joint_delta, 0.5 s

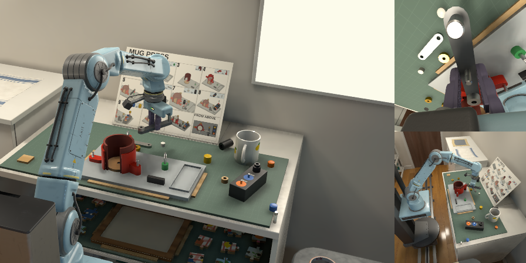R joints -8 36 -23 78 -9 82 -8, 629 -53 985, -1 1 -100, -53 -85 0, 21. Torso joints 442. Base. Camera -823 -572 1762, 86 22 -46, 27 -96 5

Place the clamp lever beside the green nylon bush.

R447467391594565463819479
